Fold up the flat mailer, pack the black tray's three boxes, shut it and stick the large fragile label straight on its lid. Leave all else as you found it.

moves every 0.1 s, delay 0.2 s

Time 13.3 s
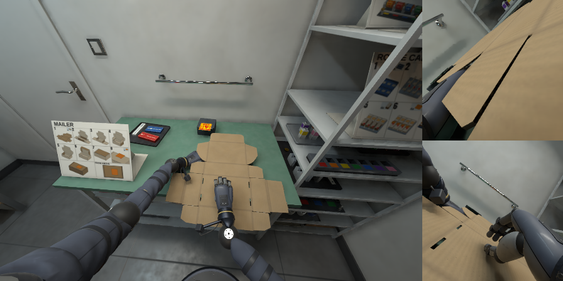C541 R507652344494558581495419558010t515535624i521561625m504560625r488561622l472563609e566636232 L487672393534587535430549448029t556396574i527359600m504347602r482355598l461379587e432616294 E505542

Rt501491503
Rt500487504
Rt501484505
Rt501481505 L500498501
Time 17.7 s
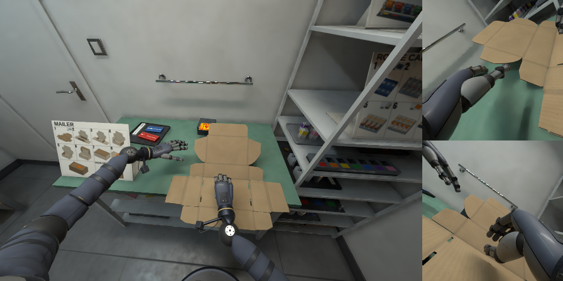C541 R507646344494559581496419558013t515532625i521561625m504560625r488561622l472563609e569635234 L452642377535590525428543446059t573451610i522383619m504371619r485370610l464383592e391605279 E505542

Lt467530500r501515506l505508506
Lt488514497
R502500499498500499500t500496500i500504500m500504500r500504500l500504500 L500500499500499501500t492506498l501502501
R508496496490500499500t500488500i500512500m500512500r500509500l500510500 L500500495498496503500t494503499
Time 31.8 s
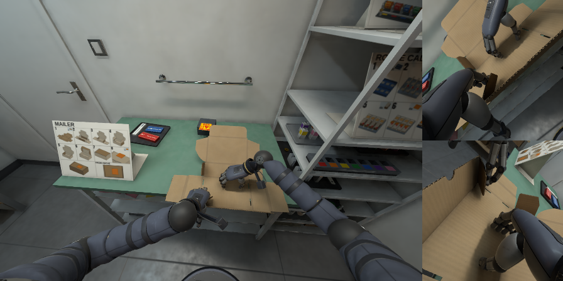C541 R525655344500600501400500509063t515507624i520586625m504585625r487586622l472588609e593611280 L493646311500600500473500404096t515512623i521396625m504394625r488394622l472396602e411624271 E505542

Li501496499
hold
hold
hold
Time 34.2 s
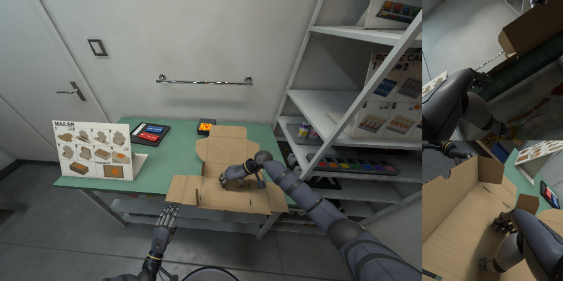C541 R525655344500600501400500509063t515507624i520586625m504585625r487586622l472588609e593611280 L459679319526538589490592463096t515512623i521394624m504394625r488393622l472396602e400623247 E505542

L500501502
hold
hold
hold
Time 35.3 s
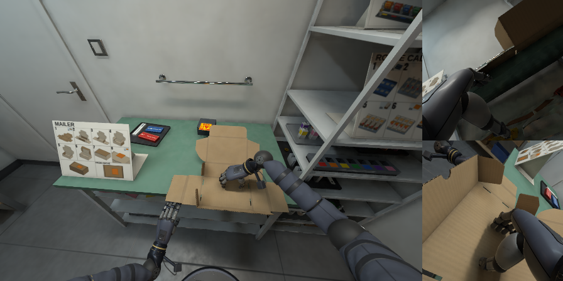C541 R525655344500600500400500509063t515507624i520586625m504585625r487586622l472588609e593611280 L460675323525539589489592463096t515512623i521394624m504394626r488393622l472396602e396621247 E505542

L517468499487500503500
L521470499484500505500
L524472500482500505500
L526474501481501505500
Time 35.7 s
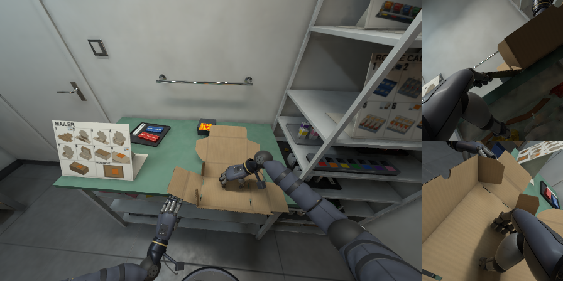C541 R525655344500600501400500509063t515507624i520586625m504585625r487586622l472588609e593611280 L466662322522554581486584448096t515512623i521395624m504394626r488393622l472396602e388614244 E505542

L529477502482501505500e506505507
L530482502484501505500i500498499e513511513
L520491501490501503500
L508498501i501497499
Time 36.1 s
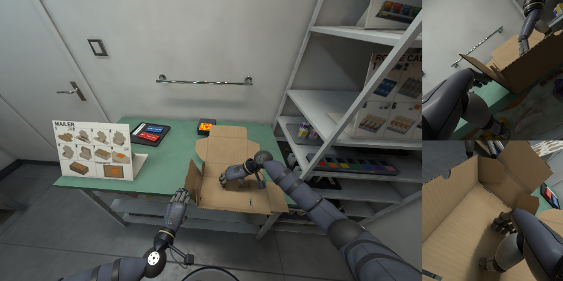C541 R525655344500600501400500509063t515507624i520586625m504585625r487586622l472588609e593611280 L476653322518573566481568429096t515512623i521396625m504394625r488393622l472396602e389615245 E505542

hold
Li502497499
Li502497499
hold
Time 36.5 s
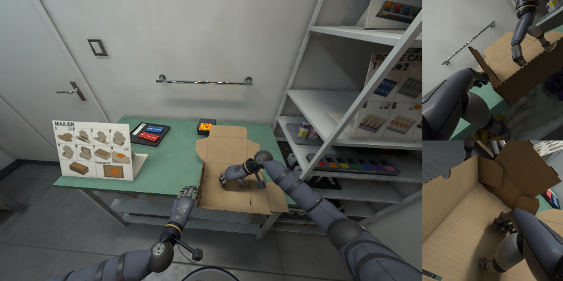C541 R525655344500600501400500509063t515507624i520586625m504585625r487586622l472588609e593611280 L481650321517579559479562424096t515512623i520395624m504394625r488393622l472396602e392617247 E505542

hold
Li502497499
hold
hold
hold
Li502498499
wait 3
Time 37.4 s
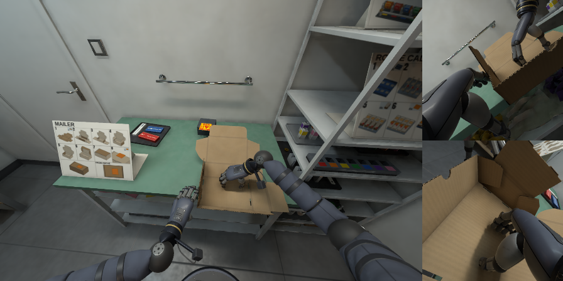C541 R525655344500600501400500509063t515507624i520586625m504585625r487586622l472588609e593611280 L481650321517579559479562424096t515512623i521394624m504394625r488393622l472396602e392617247 E505542

Li502499500
Li502501500
hold
Li501502500
Li501505502
Li501506502
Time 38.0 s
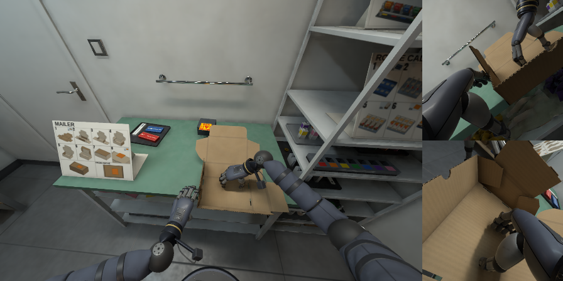C541 R525655344500600501400500509063t515507624i520586625m504585625r487586622l472588609e593611280 L481650321517579559479562424096t515512623i521396624m504394625r488393622l472396602e392617247 E505542

Li501507503
hold
hold
Li501502500
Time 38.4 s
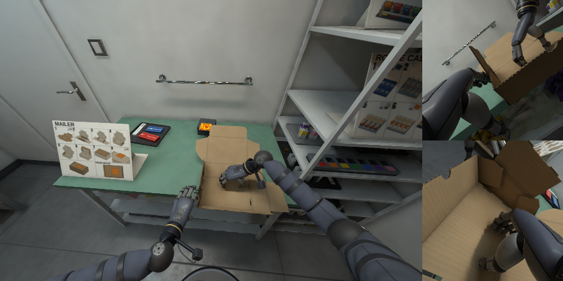C541 R525655344500600501400500509063t515507624i520586625m504585625r487586622l472588609e593611280 L481650321517579559479562424096t515512623i521399626m504394625r488393622l472396602e392617247 E505542

Li501500500
Li501498499
Li501495498
Li501494498
Li501492497
Li501491497
Li501490497
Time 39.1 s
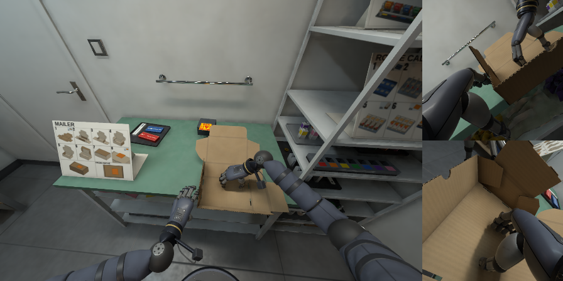C541 R525655344500600501400500509063t515507624i520586625m504585625r487586622l472588609e593611280 L481650321517579559479562424096t515512623i521401626m504394625r488393622l472396602e392617247 E505542

Li501490496
Li501491496
Li501493497
L498500501500501501500t500492501i501500500m500503500r500503500l500502502
L477500497497506502500t500484501i500511501m500512500r500511500l500508505
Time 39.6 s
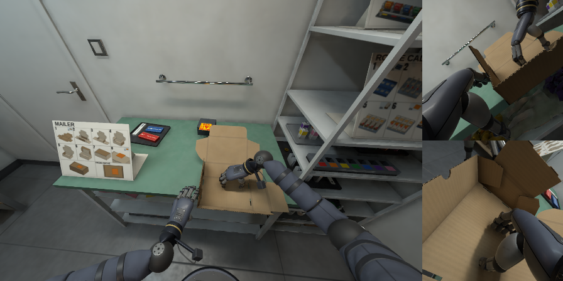C541 R525655344500600501400500509063t515507624i520586625m504585625r487586622l472588609e593611280 L481650321517579559479562424096t515512623i521395625m504394625r488393622l472396602e392617247 E505542

L453499491493513503500t499484501i500512501r500511500
L445493483488521505500t499488500i500511500m500512500r500511500l501507503e437416504
L454485478485526507500i500509499m500511500r500511500l501509503e448407506
R502509499 L479480488487523508500t500492500i500502500m500502500r500506500l501506502e471432513
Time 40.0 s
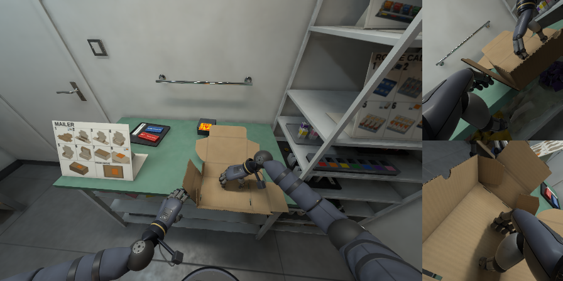C541 R525655344500600501400500509063t515507624i520586625m504585625r487586622l472588609e593611280 L468650318521583551467555424076t515497624i521407626m504404625r488404622l472403606e380605247 E505542

R503506499 L503481503491517507500t500498500i500501500m500502500r500501500l500506502e491467521
R502502500 L514482512493513506500i500503500m500503500r500502500
R501498500t500501500 L514482513493512507500t500502500
R500495500 L514482512493513507500r499503500
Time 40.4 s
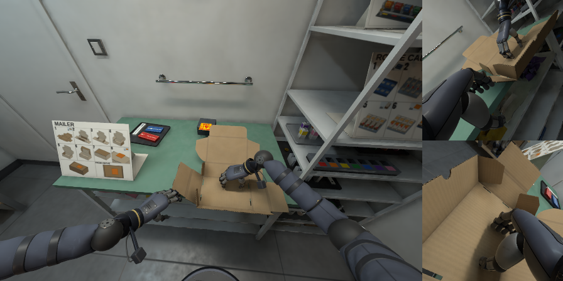C541 R525655344500600500400500509063t515508624i520586625m504585625r487586622l472588609e593611280 L461642313524593529439538430065t515490624i521411626m504410625r488411622l473411609e365577252 E505542

R501492500500501500500 L515481511493513506500r499502500
R501491501 L515482511494513506500
R501494501i501500500 L511487507495510504500
Lr500500499
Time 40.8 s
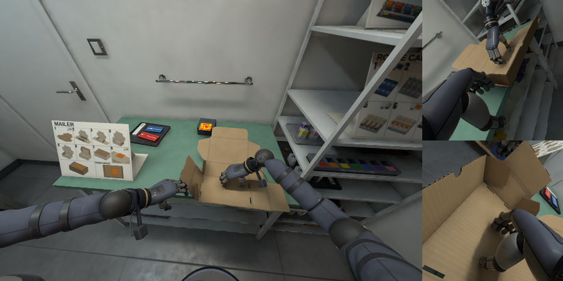C541 R526652344500600500400500510062t515509624i521586625m504586625r487586622l472588609e594610280 L467634318519597516424525440062t515492624i521415625m504414626r487415622l472412609e367574264 E505542

Lr500499500
L500500499
hold
hold
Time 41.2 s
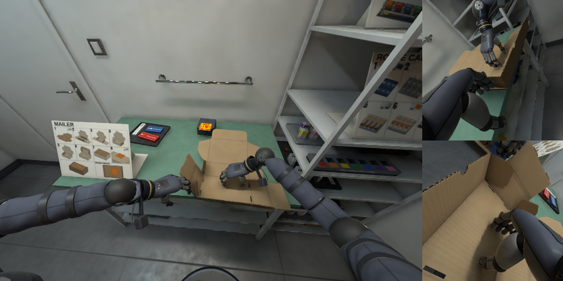C541 R526651344500600500400500510062t515509624i521586625m504586625r487586622l472588609e594610280 L469632319517598511419521445062t515492624i521415625m504414626r487414622l473412609e369574269 E505542

R500501500
L501500499
Ri499499500 Ll500499500
R500501500
Ri499499501 L500500500
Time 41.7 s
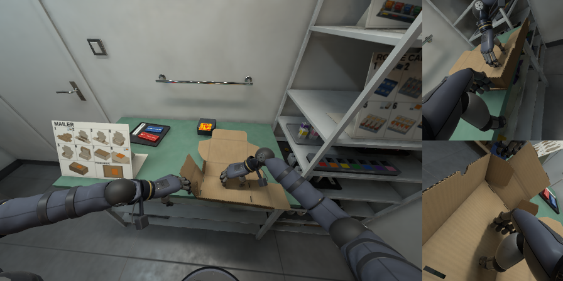C541 R526651344500600500400500510062t515509624i521586625m504586625r487586622l472588609e594610280 L469632318517598511419521445062t515492624i521415625m504414626r487414622l473412609e369574269 E505542

Ri500499501
R503501500t500494500i500505500m500505500r500505500l501502500 L507500504500502501500
R511501498t500486500i500515499m500514500r500513500l500509497 L527499515499506503500
R519501497t500480499i501524496m500519500r500520500l500512495 L545498525497511505500
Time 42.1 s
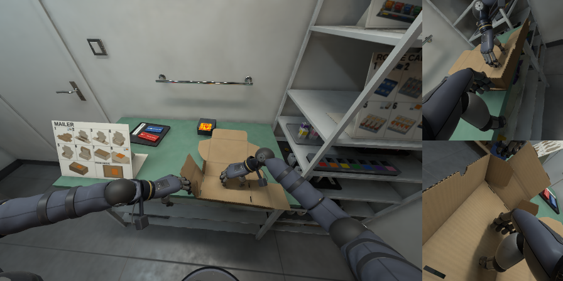C541 R526651344500600500400500510063t515508624i521586626m504586625r487587622l472589609e594610280 L470632319517598511419520445062t515492624i521415625m504414626r487414622l473412609e370575271 E505542

R522501498t500485499m500516500l500511495 L551497528497514506500
R523501498t500492499r500508499l500508496 L548498527497515506500
R521500497i500499501m500504500l499506497 L542499525498516505500r500499500
R520500496 L536500523499517505500
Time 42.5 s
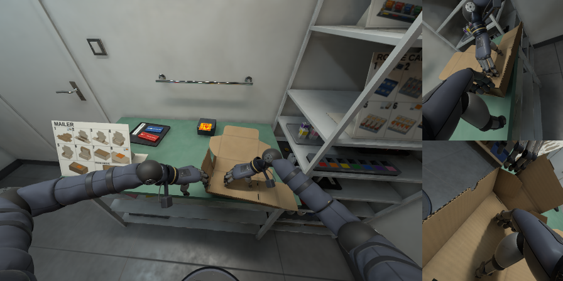C541 R534652342500600500400500510096t515488623i521609622m504606625r487607622l473601604e599609276 L489631329510599504409511461062t515492624i521415625m504414626r487414622l472412609e386584293 E505542

R521501496 L529504521499519505500
R522500497 L524509520499521504500
R522500498 L519515519500524504500
R523500496500503500500m500499500 L516523517501522504500r500500499
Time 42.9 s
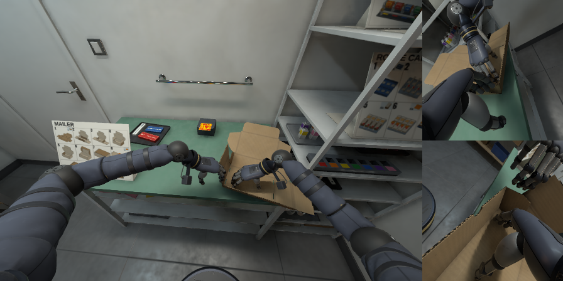C541 R543652341500600500400500510096t515488623i521606624m504607625r487607621l472604602e603608274 L502633338504600500401504485062t515492624i521415625m504414626r487414622l472412609e400584305 E505542

R530499492500511500500 L515540515501513502500l500499499e532513509
R534496490500520500500 L514549511
R530490491499526500500 L508541505
R523485495500529500500 L504526501i501497500r499500501
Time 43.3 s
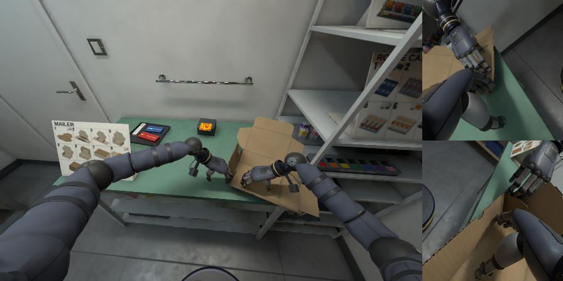C541 R556651339500600500403500526096t515488623i521606624m504606625r487607621l472604602e613605264 L509648345500600500401501510061t515492624i520417625m504415625r489414621l472414609e418589312 E505542

R520486497500529499500 L501521500i501493500
R521490500500529500500 L501520500i501492500l501497500
R524496509500530500500 L501515501i500491500r497503501
R526502518499531500500 Li500490500l502498500
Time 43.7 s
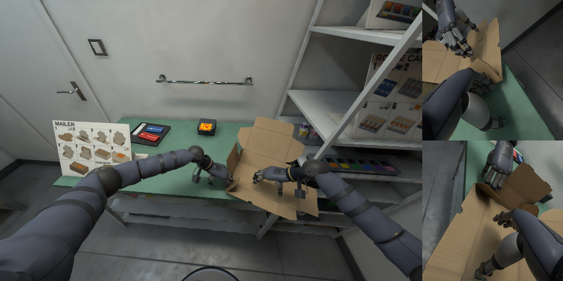C541 R565645337500600500420500560096t515488623i521606624m504606625r487607621l472604602e619602256 L510655346502600500401502510059t515492624i521420625m504415625r490411621l472413609e420592311 E505542

R527505526499532500500 Li500489500r497503501l502496499
R526505530500531500500 Li500488500m500499500r496503500
R522505529500528500500 Li500487500
R514509526499524500500 Li501486499m500499500r496503500l503496498
